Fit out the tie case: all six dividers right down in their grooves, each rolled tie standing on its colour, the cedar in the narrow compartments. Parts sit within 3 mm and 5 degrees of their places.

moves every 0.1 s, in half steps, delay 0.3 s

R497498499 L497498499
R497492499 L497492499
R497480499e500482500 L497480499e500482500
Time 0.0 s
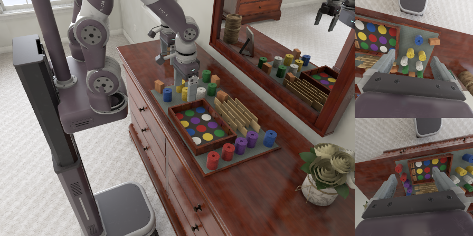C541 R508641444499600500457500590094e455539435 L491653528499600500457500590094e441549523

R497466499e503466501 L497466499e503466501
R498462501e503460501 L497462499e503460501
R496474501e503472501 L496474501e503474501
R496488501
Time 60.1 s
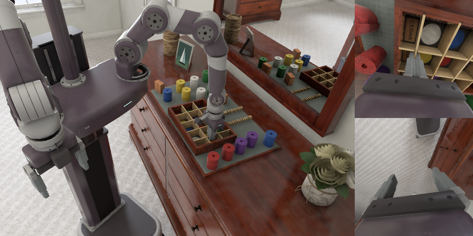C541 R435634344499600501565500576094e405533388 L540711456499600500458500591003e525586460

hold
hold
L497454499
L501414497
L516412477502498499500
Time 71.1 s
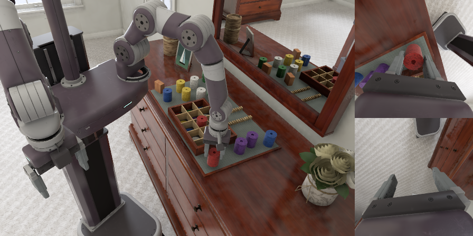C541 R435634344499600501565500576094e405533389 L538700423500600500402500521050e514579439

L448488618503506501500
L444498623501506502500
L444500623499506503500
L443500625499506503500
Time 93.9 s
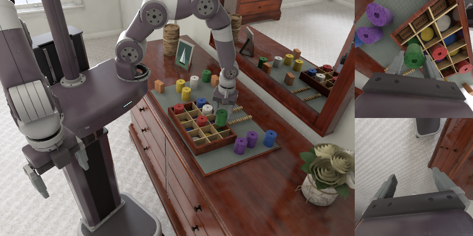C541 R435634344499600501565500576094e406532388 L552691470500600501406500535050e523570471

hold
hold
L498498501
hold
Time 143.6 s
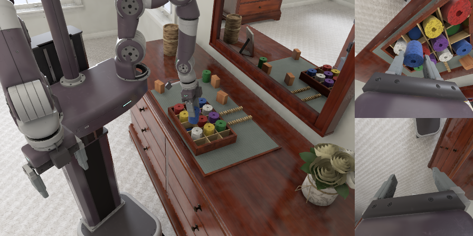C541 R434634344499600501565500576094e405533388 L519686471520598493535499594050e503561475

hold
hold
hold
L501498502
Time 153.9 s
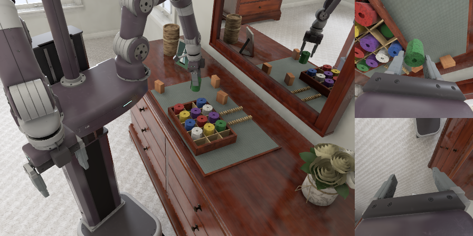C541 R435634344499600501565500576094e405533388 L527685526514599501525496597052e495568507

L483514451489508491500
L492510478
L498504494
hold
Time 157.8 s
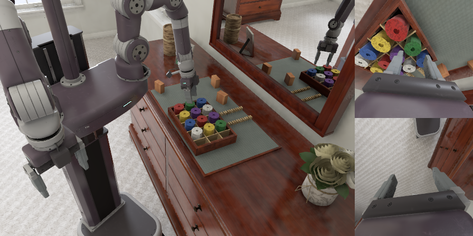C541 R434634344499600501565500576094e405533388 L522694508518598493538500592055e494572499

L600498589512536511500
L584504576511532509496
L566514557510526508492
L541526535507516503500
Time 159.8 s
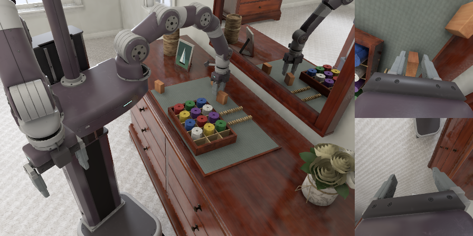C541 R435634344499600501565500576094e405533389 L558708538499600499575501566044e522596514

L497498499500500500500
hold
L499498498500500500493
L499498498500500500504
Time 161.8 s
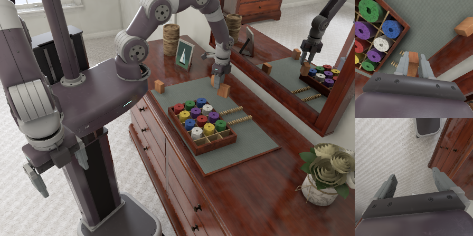C541 R435634344499600501565500576094e405533389 L553686518500600500554500584028e517571500

L466498370499448498500
L466498370497446499500
L466498370497446499500
L465500371497448499500
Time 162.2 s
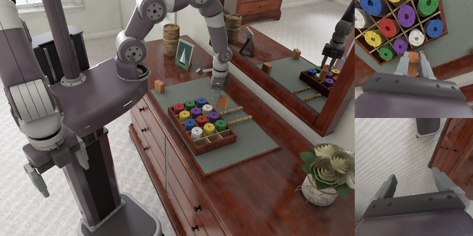C541 R435634344499600501565500576094e405533389 L547686492500600502518498598028e517566484

L469500381497450499500
L472504396496454501500
L479510427496470501500
L488518457496486501500
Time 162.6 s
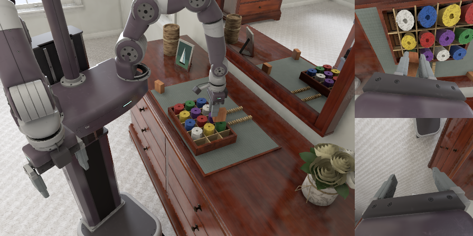C541 R435634344499600501565500576094e405533389 L540686466500600502480498598028e515563467

hold
L498504497
hold
hold
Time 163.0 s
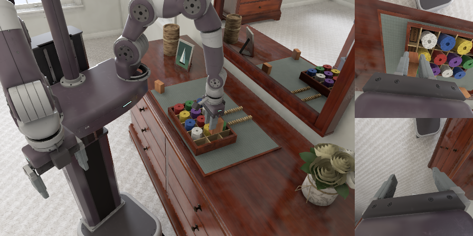C541 R435634343499600501565500576094e405533389 L536688450499600501459499591028e514565456

hold
L497512499
L497530499
L497548499
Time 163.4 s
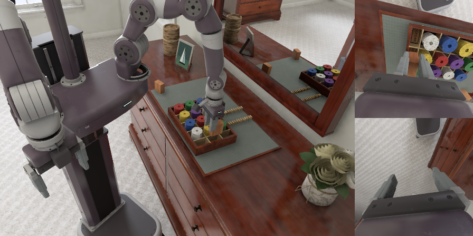C541 R435634344499600501565500576094e405533389 L536689449499600500459500591028e515565456

L498558501501502497500
L498558501
L498548501
L498532501
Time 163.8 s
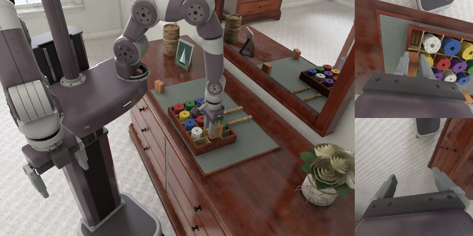C541 R435634344499600501565500576094e405533389 L536694449499600500459499591028e517570455

L497516502
L497504502
L497500499500500500510
L497500499500500500504
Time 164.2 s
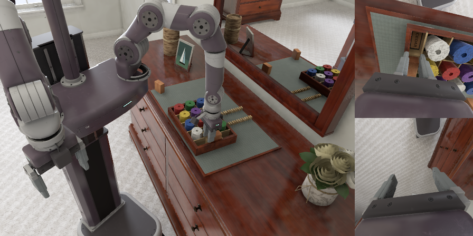C541 R435634344499600501565500576094e405533389 L536705449499600500459499591028e522580454

hold
hold
hold
hold
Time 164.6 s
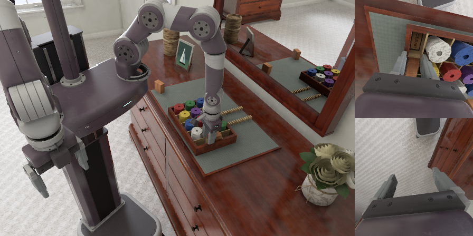C541 R435634344499600501565500576094e405533389 L536706449500600500459500591034e522580454

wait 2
L498454501
L494416509500502500500
L476426543500514500500
L455462582500528500500
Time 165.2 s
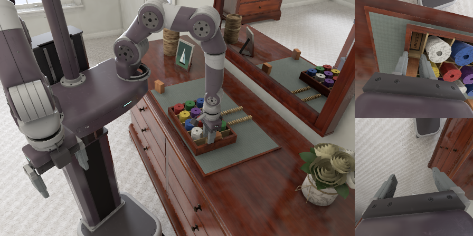C541 R435634344499600501565500576094e405533389 L536705449500600500459499591032e522580454

L444486609500538500500
Re502500499 L440496617498542501504e468490590
Re500498500 L438498618498542501500e439500595
L440498617497542499504
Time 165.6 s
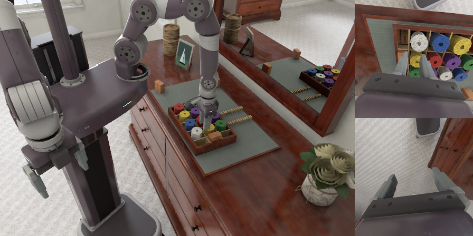C541 R434634343499600501565500576094e405533389 L530693460500600500472500596032e516568461

L435498618499542498500
L431500618503542498504
L432500620504542499500
L435500620504542499500
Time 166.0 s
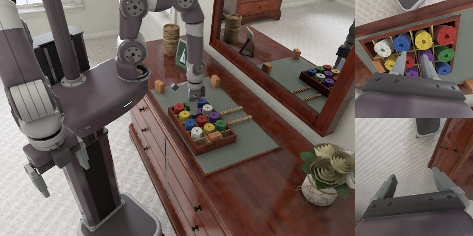C541 R435634344499600501565500576094e405533389 L519693484500600497502503600040e505567480

L434502619506542501500
L434500619507542503500
L434500619505542504500
L435500618505540504500
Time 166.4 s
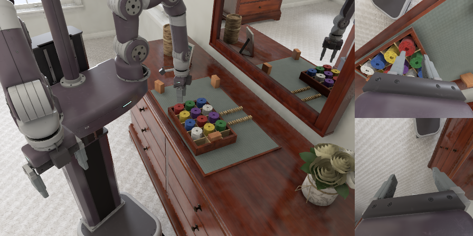C541 R434634344499600501565500576094e405533389 L506693508502600497531502595044e491568495

L434500616503540505500
L438500611503540505500
L449510591504534502500
L463520567503526501500
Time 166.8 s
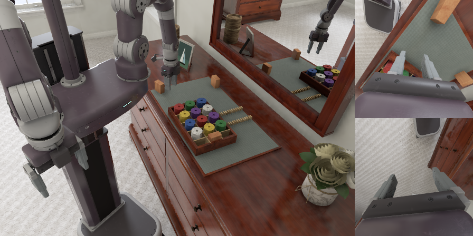C541 R434634344499600501565500576094e405533389 L494693531501600498557501582044e482570509

L477528538
L490530517503506501500
L498520504
hold
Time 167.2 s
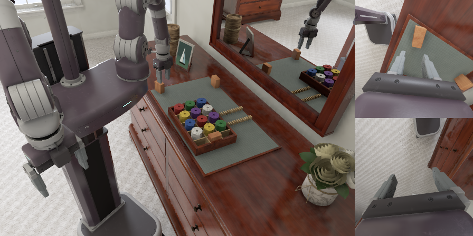C541 R434634344499600501565500576094e405533389 L485696548500600499574501568044e475575519

L499498498500500500500
hold
hold
hold
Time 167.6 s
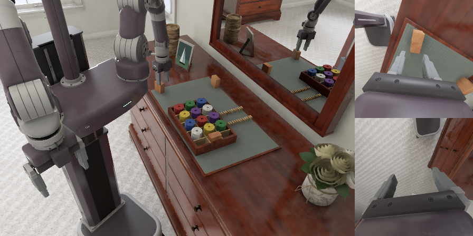C541 R435634344499600501565500576094e405533389 L484700550500600499575500567044e475579522

Re500498500 L500516500e500518500
L500532500
L502538499
L502534499
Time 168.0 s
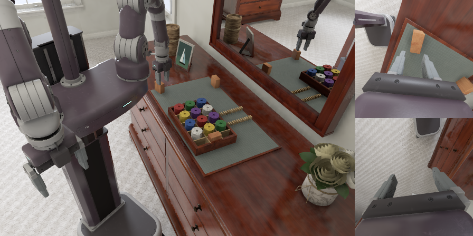C541 R434634344499600501565500576094e405533389 L484700550500600499575501567044e475579522

L500520500
L499506498
hold
L499496498502500499479
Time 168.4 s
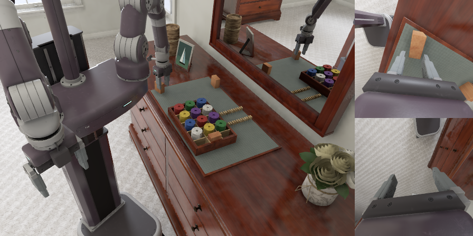C541 R434634344499600501565500576094e405533388 L484708550500600499575501567044e475586524

L499498498
hold
hold
L499498498500500500493
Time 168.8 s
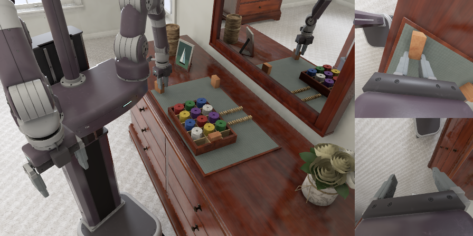C541 R434634344499600501565500576094e405533388 L484708550500600499575500567028e475586524

L499498498500500500504
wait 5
L501498497
hold
L501498497
hold
hold
L501482497
L501460497
L499426498
L503402493
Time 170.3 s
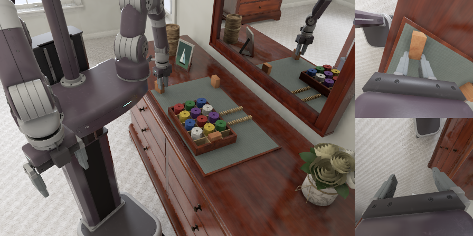C541 R434634344499600501565500576094e405533388 L484708550501600499575500567028e475586524

L526408467500488500500
L554434438497476499500
L579464417497466499500
L589488404496462498500
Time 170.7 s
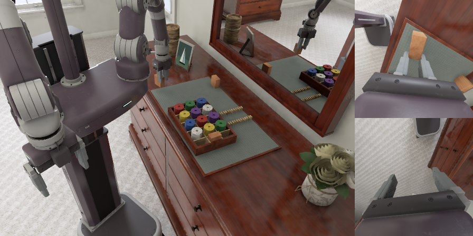C541 R435634344499600501565500576094e405533389 L484694550501600500575499567028e474575519

L592500400496460498500
L592500400496460498500
L590498399496458498500
L590498399496458498500
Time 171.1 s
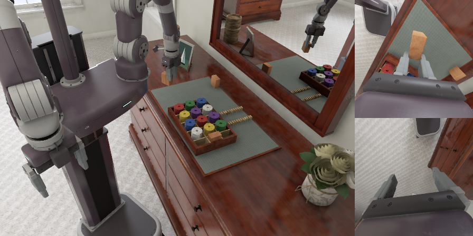C541 R434634344499600501565500576094e405533389 L498685534500600500559500581028e481566507

L588500398497460499500
Re500498500 L589500400499460498500e547510441
L589500400499458498500
L590498399499458498500
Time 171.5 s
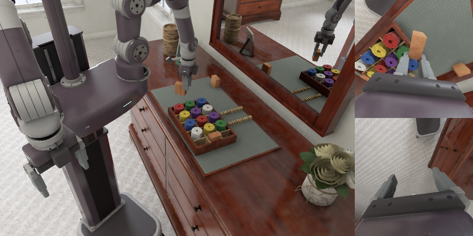C541 R435634344499600501565500576094e405533389 L517686514500600499532501595028e493565497

L590498399497460499500
L589498400497460499500
L589500400499458498500
L587500401499460498500
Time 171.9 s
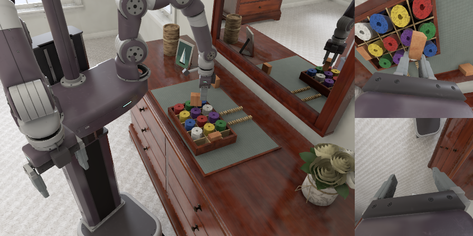C541 R435634344499600501565500576094e405533388 L535686494500600501504499600028e503567485

L580500408499462498500
L569504421496464498500
L547512445498476497500
L524518469499488498500
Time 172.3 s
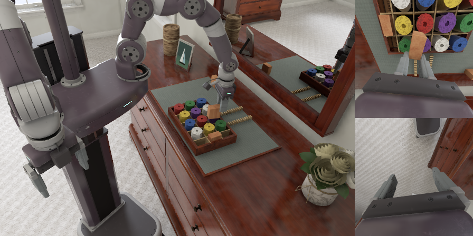C541 R435634344499600501565500576094e405533388 L553686474499600501475499597028e513572473

L508512487
hold
hold
L497498499
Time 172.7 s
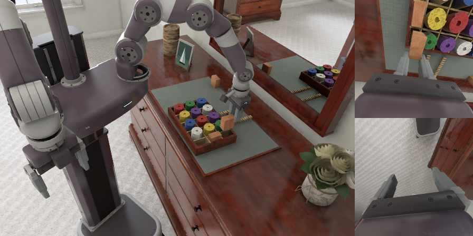C541 R435634344499600501565500576094e405533388 L564688462500600501458499591028e519578466

hold
hold
hold
hold
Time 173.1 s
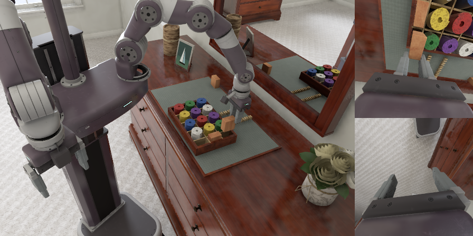C541 R435634344499600501565500576094e405533388 L564689462500600500458500591028e519579466

hold
hold
L495498503
hold
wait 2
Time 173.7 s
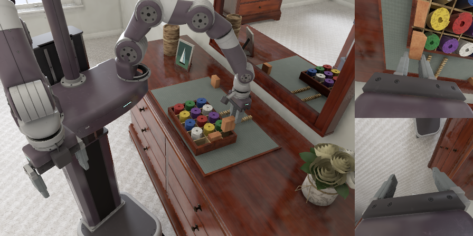C541 R435634344499600501565500576094e405533388 L564689462500600500458500591028e519579466

L496512501
L496528501500498500500
L497548502
L498558501500498500500
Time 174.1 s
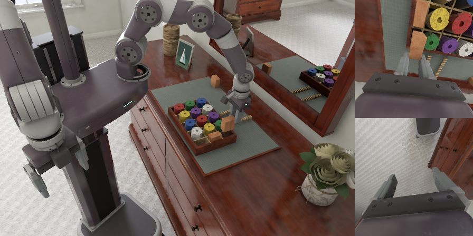C541 R435634344499600501565500576094e405533388 L564689462500600500458500591028e519579466

L497558502
L496556501
L494556502
L494560502
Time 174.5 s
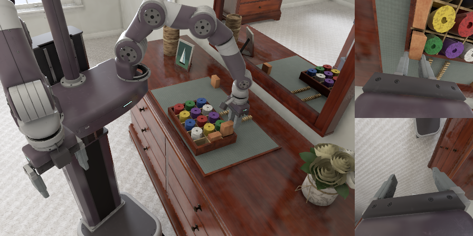C541 R435634344499600501565500576094e405533388 L564697462499600501457499590029e522585466

L509506503498500501500
hold
hold
hold
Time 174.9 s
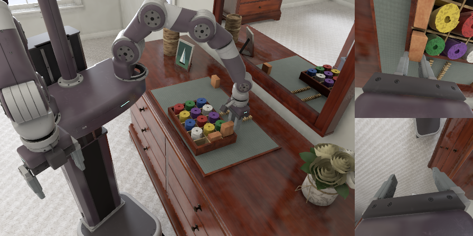C541 R432634343500600501565499576094e406533388 L564699462499600502457498590029e524588466

hold
L497482499501500497490
L496470498
L499458491502500499500
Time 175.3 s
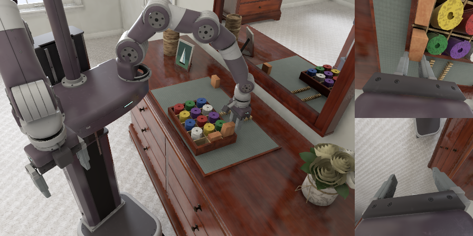C541 R435634344499600501565500576094e405533389 L566700463498600501457498590029e524588466

L502454482
L507468454503500493500
L513486428502500489500
L514502418504500488500
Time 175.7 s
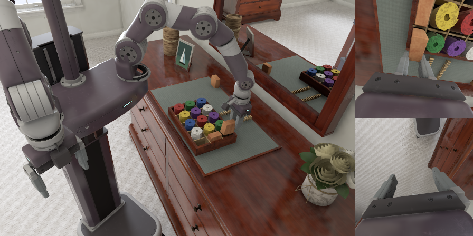C541 R435634344499600501565500576094e405533388 L566695462500600502457498590028e522584465

L515510427504500488500
L509528453502500492500
L504542481
L499552498
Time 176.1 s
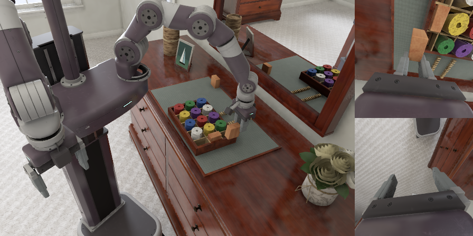C541 R435634344499600501565500576094e405533388 L569691449506600505457498590028e521582457

L498552501
L498546501
L498536501
L498518501
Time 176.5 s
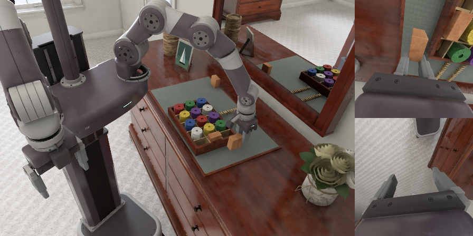C541 R435634344499600501565500576094e405533389 L570699443509599506457499590028e522589453

hold
hold
hold
hold
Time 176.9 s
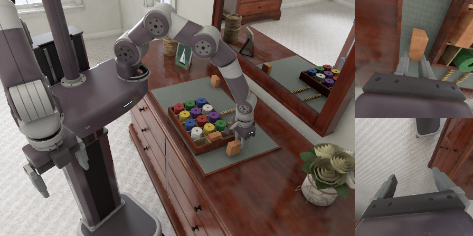C541 R435634344499600501565500576094e405533389 L570707443509599505457499590028e524595452

hold
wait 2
L497504499501500497500
L497510499501500494500
L496512501502500496500
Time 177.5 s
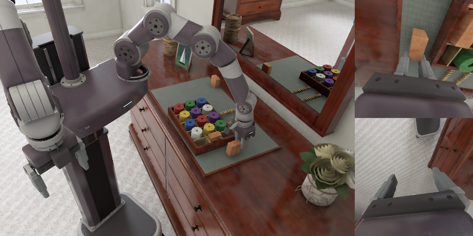C541 R435634344499600501565500576094e405533388 L570707443509599505457499590028e524595452

L498508501
L498504501
L498500501500500500512
hold
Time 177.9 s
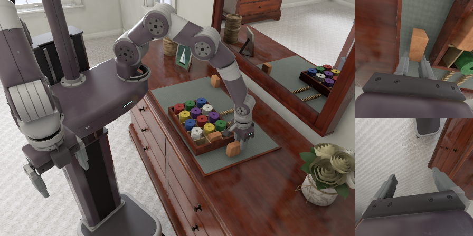C541 R435634344499600501565500576094e405533389 L570709443511599506457499590028e524596452

hold
hold
hold
hold
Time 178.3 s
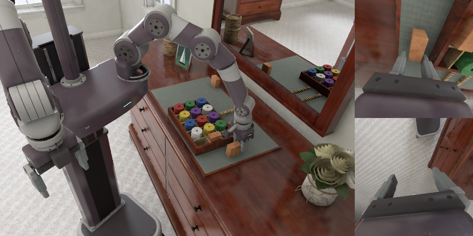C541 R435634344499600501565500576094e405533388 L570710443511599506457499590040e524597452

L497496499498500501500
L497494499496500505500
L497492499494500512500
L496490501493500515500
L497490499494502512500
L497492499494502509500
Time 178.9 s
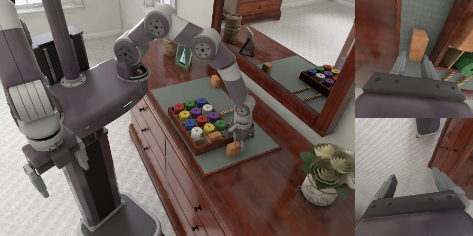C541 R435634344499600501565500576094e405533389 L570709443510599505457499590040e524597452

hold
hold
hold
L497498499500500500483
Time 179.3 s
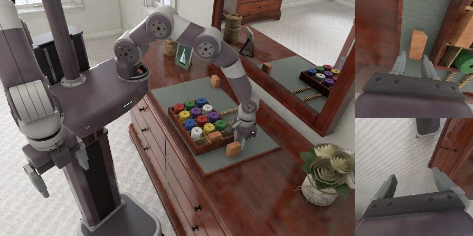C541 R435634344499600501565500576094e405533389 L570708442501600501457500590040e526597454

hold
hold
hold
L498498501500500500493
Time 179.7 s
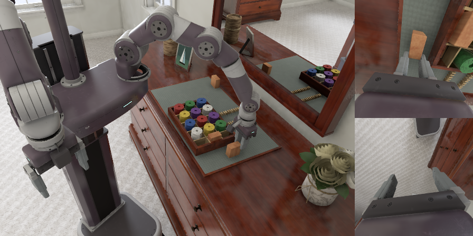C541 R435634344499600501565500576094e405533389 L570708442500600500457500590028e527597454

L498498501500500500504
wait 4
L497480502
L497456502
L496418505
L493396515
L480416555
